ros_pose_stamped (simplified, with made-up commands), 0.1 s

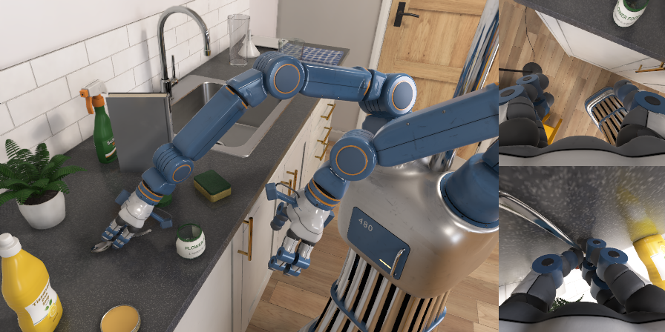R 756 -294 27, 69 -8 -71, 42 86 31, 0, tips 0 -9 115, 15 9 120, -15 6 119. L 529 23 153, 40 -25 -88, -53 -85 0, 81, tips 0 53 116, 15 -51 118, -15 -51 118. Camera 866 394 662, -47 -68 -57, -83 56 2
right_pose: {position: {x: 0.7561, y: -0.2945, z: 0.0271}, orientation: {x: 0.261, y: 0.889, z: 0.063, w: 0.372}}
right_gripper: {position: 0.0000}
right_thumb: {thumb_x: 0.0000, thumb_y: -0.0093, thumb_z: 0.1154}
right_index: {index_x: 0.0146, index_y: 0.0088, index_z: 0.1197}
right_middle: {middle_x: -0.0154, middle_y: 0.0058, middle_z: 0.1186}
left_pose: {position: {x: 0.5291, y: 0.0226, z: 0.1525}, orientation: {x: 0.933, y: -0.267, z: 0.233, w: 0.067}}
left_gripper: {position: 0.0815}
left_thumb: {thumb_x: 0.0000, thumb_y: 0.0529, thumb_z: 0.1158}
left_index: {index_x: 0.0153, index_y: -0.0510, index_z: 0.1176}
left_middle: {middle_x: -0.0153, middle_y: -0.0514, middle_z: 0.1175}

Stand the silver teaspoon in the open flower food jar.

right_pose: {position: {x: 0.7308, y: -0.2939, z: 0.0256}, orientation: {x: 0.260, y: 0.890, z: 0.062, w: 0.370}}
right_thumb: {thumb_x: 0.0000, thumb_y: -0.0076, thumb_z: 0.1150}
right_index: {index_x: 0.0146, index_y: 0.0055, index_z: 0.1181}
right_middle: {middle_x: -0.0153, middle_y: 0.0059, middle_z: 0.1192}
left_pose: {position: {x: 0.5291, y: 0.0225, z: 0.1525}, orientation: {x: 0.933, y: -0.267, z: 0.233, w: 0.067}}
left_gripper: {position: 0.0821}
left_thumb: {thumb_x: 0.0000, thumb_y: 0.0531, thumb_z: 0.1158}
left_index: {index_x: 0.0153, index_y: -0.0513, index_z: 0.1176}
left_middle: {middle_x: -0.0153, middle_y: -0.0517, middle_z: 0.1175}
